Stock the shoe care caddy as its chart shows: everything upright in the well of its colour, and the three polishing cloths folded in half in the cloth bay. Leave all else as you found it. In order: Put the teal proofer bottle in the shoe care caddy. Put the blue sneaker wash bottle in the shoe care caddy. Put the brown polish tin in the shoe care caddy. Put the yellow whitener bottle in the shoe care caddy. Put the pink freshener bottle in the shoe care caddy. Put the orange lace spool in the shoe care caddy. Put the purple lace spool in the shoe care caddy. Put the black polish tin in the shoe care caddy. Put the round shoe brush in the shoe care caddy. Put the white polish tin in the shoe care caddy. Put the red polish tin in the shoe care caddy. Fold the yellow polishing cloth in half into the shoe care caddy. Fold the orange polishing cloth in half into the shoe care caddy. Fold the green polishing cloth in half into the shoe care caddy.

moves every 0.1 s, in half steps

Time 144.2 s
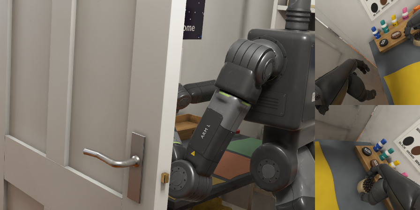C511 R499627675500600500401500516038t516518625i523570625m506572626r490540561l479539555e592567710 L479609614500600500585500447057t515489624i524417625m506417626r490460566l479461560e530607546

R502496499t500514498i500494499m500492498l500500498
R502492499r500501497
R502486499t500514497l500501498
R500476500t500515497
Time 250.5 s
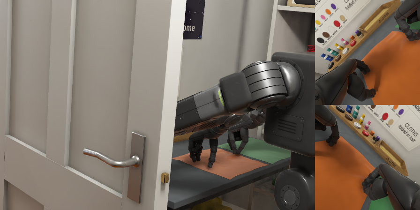C511 R584628695499600501418499557000t514538623i523547625m506549624r490542559l478540554e681597676 L551629658500600501562501421052t515486625i524420625m507419625r490460566l479461560e507585585

Rm500499500r500499502
Rt500498501i502506502m500504502l500500501 Lt500505500i500495500m500496500
Rt500482503i504523504m501522504r500500502l500500502 Lt500510500i500490500m500490500
Rt501464502i503546503m501542503r500500504l500499504 Lt500515500i500485500m500485500
Rt501460500i502546499m500543499 Lt500515500i500486500m500485500
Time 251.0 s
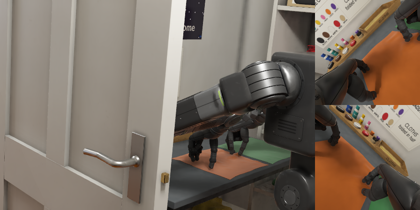C511 R584628695499600501418499557029t514522626i526565629m507569628r490541562l478540556e681597676 L551629658500600501562501421070t515495625i524411626m507410626r490460566l479461560e507585585

Ri499531497r500500502l501499503 Li500490500
Ri497516497m499514497r500500502l500500502
Ri498512497
Rl500500501
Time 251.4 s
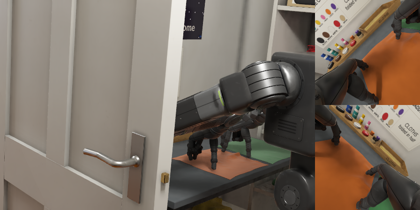C511 R584628695499600501418499557086t515495624i523594628m506599625r490541565l478539559e681597676 L551629658500600501562501421090t515506625i524401626m507401626r490460566l479461560e507585585

Rr500499501
hold
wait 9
R500500498
hold
